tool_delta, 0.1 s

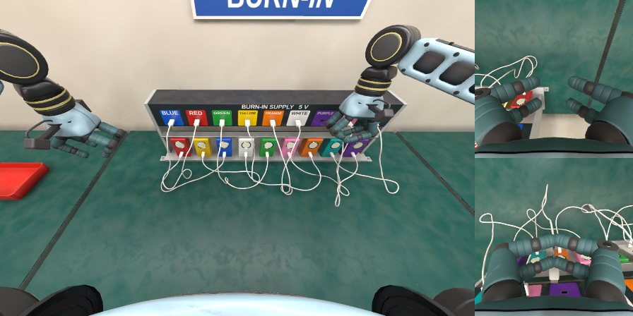R 301 315 323, -1 98 -20, -100 1 8, 0, tips 19 -3 108, 19 6 110, -19 5 109, -19 -5 109. L -345 306 271, 0 100 0, -100 0 -1, 34, tips 19 25 110, 19 -25 109, -19 -25 109, -19 25 110. Base. Head 0 50. Camera 517, 0 77 64, 100 0 0

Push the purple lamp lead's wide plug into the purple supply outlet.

R465515507502500491500t500515486i500478475m500479476r500521476 L500500500500500500501t500500500i500500500m500500500r500500500 B500500500 E500500
